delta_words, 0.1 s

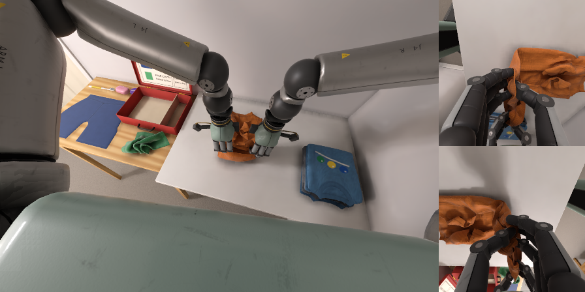R 144 509 288, -9 100 1, -14 0 -99, 0, tips 0 -2 142, 23 0 142, 0 15 148, -23 1 143. L 23 505 302, 12 99 -1, 13 0 99, 0, tips 0 5 143, 23 -6 145, 0 -13 149, -23 -5 145. Base. Camera 650, 0 86 51, 100 0 0

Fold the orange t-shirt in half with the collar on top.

R right 1 down 1 away 1 tipaway 0t500514492i500499499m500481493r500496498 L away 1 tipaway 0t500494497i500500500m500511496r500501499 B525508486
